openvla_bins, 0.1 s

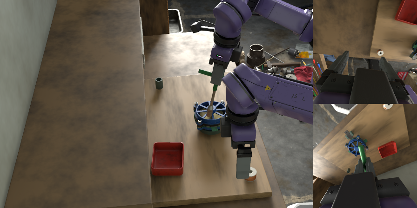R 169 -72 1267, -9 73 68, -36 61 -71, 11. L 196 125 1073, 7 78 62, 2 -62 79, 94. Base. Camera 982, -7 -78 -62

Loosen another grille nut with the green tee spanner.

126 129 128 129 130 134 0 128 128 128 128 128 128 255 128 128 128
